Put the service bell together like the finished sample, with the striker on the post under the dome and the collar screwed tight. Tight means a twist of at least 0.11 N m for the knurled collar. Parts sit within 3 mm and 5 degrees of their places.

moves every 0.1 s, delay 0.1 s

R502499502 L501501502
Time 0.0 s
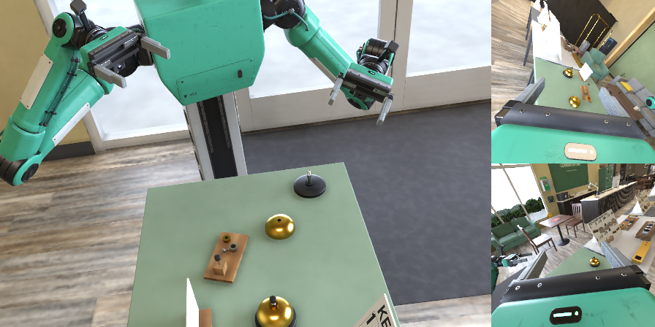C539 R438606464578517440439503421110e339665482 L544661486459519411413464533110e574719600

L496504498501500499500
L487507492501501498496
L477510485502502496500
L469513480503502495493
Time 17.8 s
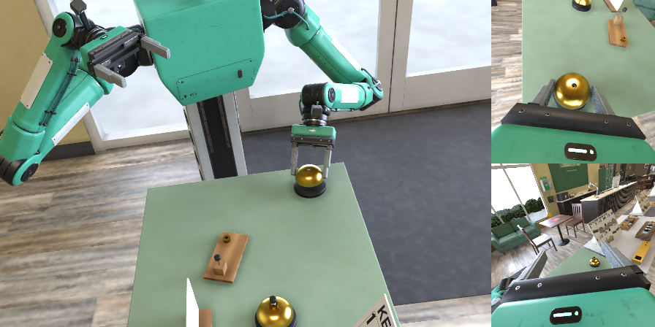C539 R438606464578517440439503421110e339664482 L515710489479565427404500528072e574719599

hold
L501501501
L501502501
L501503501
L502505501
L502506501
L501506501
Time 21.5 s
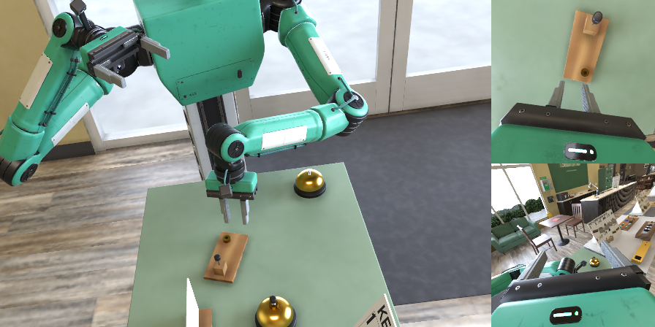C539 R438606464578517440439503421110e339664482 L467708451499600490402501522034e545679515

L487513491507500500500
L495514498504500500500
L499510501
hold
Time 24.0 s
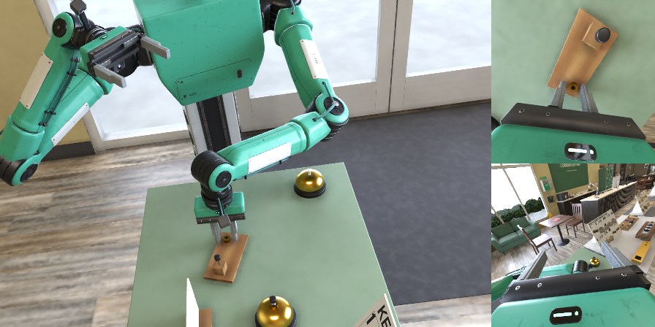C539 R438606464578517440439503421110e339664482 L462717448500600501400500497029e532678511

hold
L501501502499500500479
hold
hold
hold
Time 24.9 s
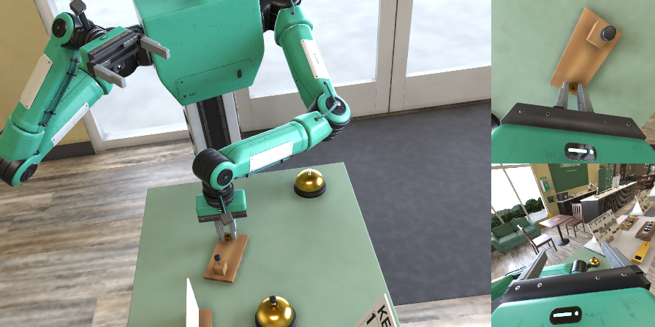C539 R438606464578517440439503421110e339664482 L463716449500600500400500493017e534679512

L524491522500485500500e525482500
L527490523501484500500e527478501
L527490523501483501500e525482504
L527490524501482501500e524482505
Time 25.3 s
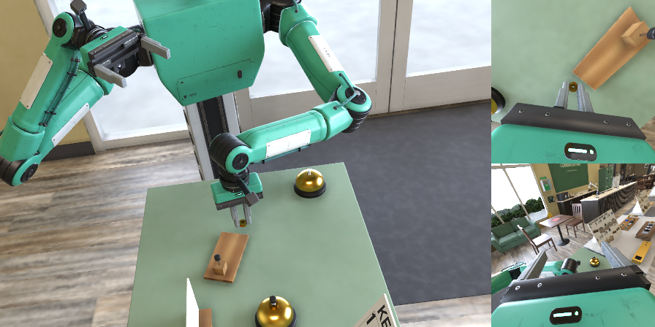C539 R438606464578517440439503421110e339664482 L475712458501600500405501468017e553673516

L527490524501482500500e521485506
L527490524501483500500e519488507
L526490524500483500500e519484507
L527490523500482500500e518485508
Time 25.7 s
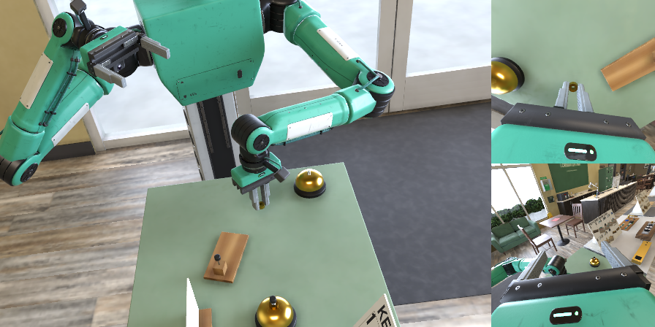C539 R438606464578517440439503421110e339664482 L487707468500600500417500444017e568667522

L527490523501482500500e517490510
L527491524501483500500e517487510
L527490524500483500500e519481511
L527490524501483500500
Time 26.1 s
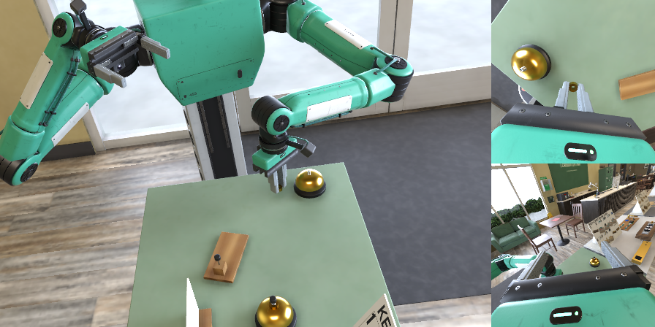C539 R438606464578517440439503421110e339664482 L497703476500600500433500426017e577664528

L527490524501483500500
L527491523500482500500
L524493521500484500500
L519495517501486500500
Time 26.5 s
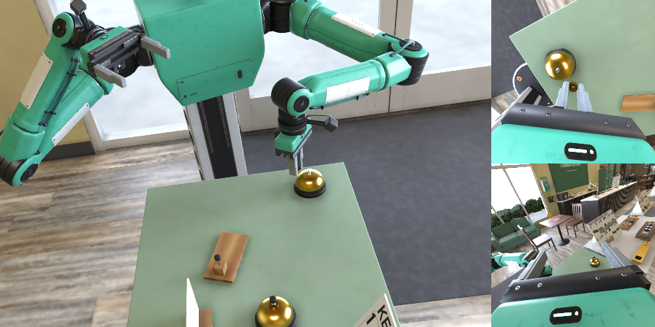C539 R438606464578517440439503421110e339664482 L509699485500600500455500411017e588660538

L514500512501489500500
L508506507500493500500
L504508504500496500500
hold
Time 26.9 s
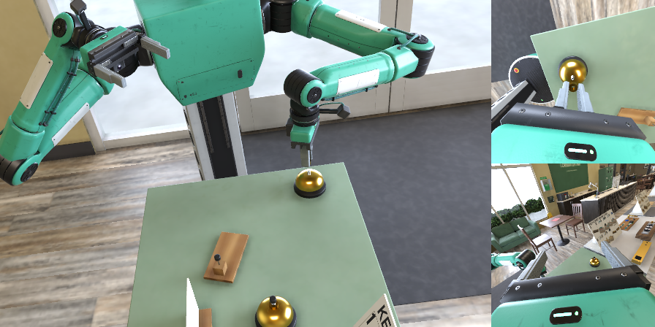C539 R438606464578517440439503421110e339664482 L515698490500600500470500405017e593660545

hold
L501501502
hold
L501502501
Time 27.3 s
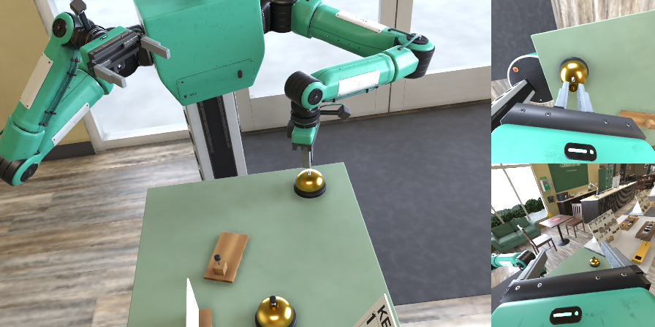C539 R438606464578517440439503421110e339664482 L516699490500600501471501404017e594660545

L502503501
L502504501500500499500
L501506501
L500506501
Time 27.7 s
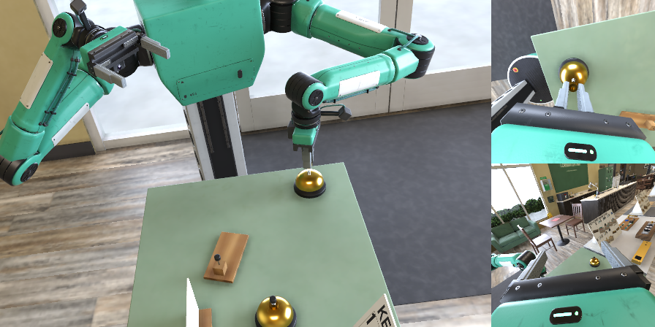C539 R438606464578517440439503421110e339664482 L516700490501600501471501404017e593661545

L501506501
L501506501
L501507501
L501506501
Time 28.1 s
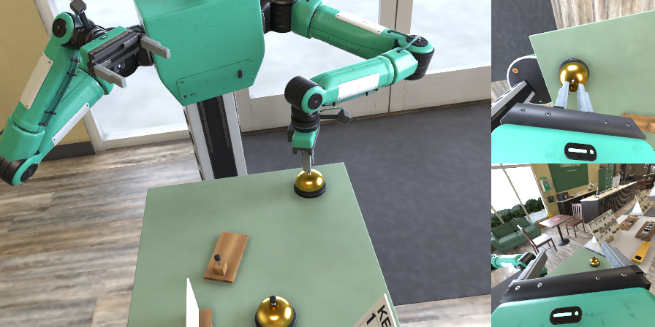C539 R438606464578517440439503421110e339664482 L516703490501600501471501404017e593662545

L501506501
L501506502
L501506502
L501505501
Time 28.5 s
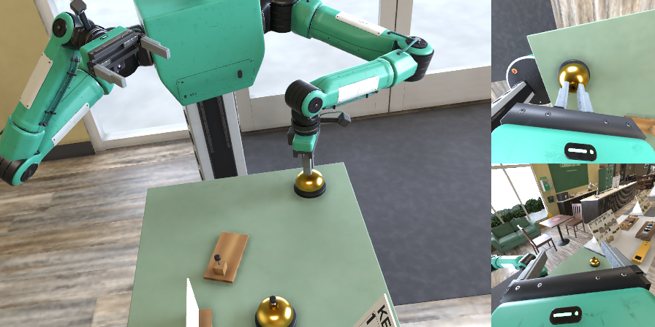C539 R438606464578517440439503421110e339664482 L516705490501600501471501404017e593663546

hold
hold
hold
hold
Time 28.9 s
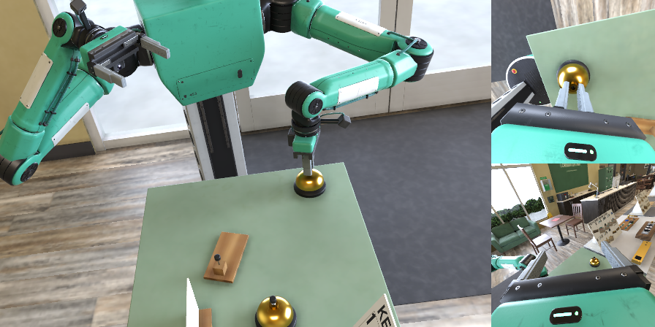C539 R438606464578517440439503421110e339664482 L516706490501600501471501404017e593663546

L501503501499513500500
L501503501499527500500
L501503501500540500500
L501503501500548500500
